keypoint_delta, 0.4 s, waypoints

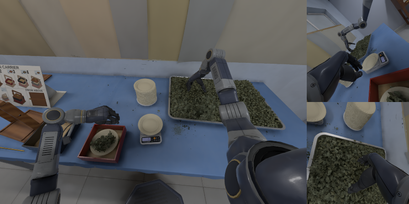R 287 473 551, 34 92 -18, -73 38 56, 92, tips 15 -6 125, 21 101 126, 4 101 126, -13 102 122, -29 99 105. L -197 482 308, 45 86 25, -85 50 -17, 4, tips 15 -37 125, 23 -56 126, 6 -56 125, -10 -40 66, -22 -39 60. Base. Head -12 47. Camera 1382, 0 73 68, 100 0 0

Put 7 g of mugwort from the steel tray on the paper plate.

R497498500494513511479499516t500498499i500501500m500501500r500500500l501503498 L500500500t500499500m500500500r500501500l500500500 B500500500
